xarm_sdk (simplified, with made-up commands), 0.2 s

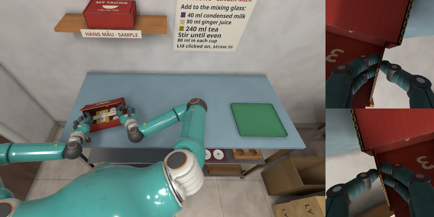R 527 -95 110, 95 13 -29, -7 98 21, 3, tips 0 -10 145, 12 7 146, -12 12 147. L 529 111 108, 95 -12 -30, 6 97 -22, 0, tips 0 8 145, 12 -7 147, -12 -9 148. Base. Camera -47 -132 833, 57 -19 -80, -29 -96 2
right.set_servo_cartesian([526.9, -95.1, 110.3, 144.7, 69.0, 150.9])
right.set_gripper_position(18)
right.move_thumb(0.0, -10.3, 145.1)
right.move_index(11.5, 7.3, 145.9)
right.move_middle(-11.5, 11.6, 147.2)
left.set_servo_cartesian([528.8, 111.3, 108.1, -143.8, 68.3, -149.1])
left.set_gripper_position(0)
left.move_thumb(0.0, 7.9, 144.8)
left.move_index(11.5, -6.6, 147.0)
left.move_middle(-11.5, -9.0, 147.9)
base.move(0.0, 0.0, 0.0)

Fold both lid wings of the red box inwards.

right.set_servo_cartesian([524.9, -96.2, 111.0, 145.3, 69.1, 151.7])
right.set_gripper_position(85)
right.move_thumb(0.0, -18.3, 145.1)
right.move_index(11.5, 16.5, 145.9)
right.move_middle(-11.5, 19.1, 146.7)
left.set_servo_cartesian([529.6, 112.0, 106.7, -144.0, 68.2, -149.0])
left.move_thumb(0.0, -0.7, 141.3)
left.move_index(11.5, -4.6, 146.3)
left.move_middle(-11.5, 5.3, 141.8)
base.move(0.1, -0.2, 0.0)
